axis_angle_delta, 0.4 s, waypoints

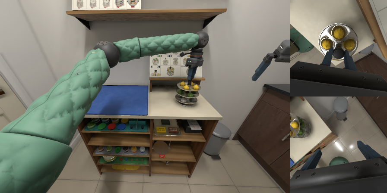R 571 -361 280, 33 -9 -94, -26 -97 0, 110. L 819 -130 192, 0 0 -100, 77 -63 0, 32. Base. Camera 149 17 397, 85 21 -49, 23 -97 -1

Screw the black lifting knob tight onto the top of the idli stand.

right position: 0.0 0.0 0.0; rotation: -0.88 -0.45 0.13 0.1
left position: 0.0 -0.1 -0.2; rotation: 0.00 0.00 -1.00 51.1; gripper: 2.2
base: 0.0 0.0 0.0
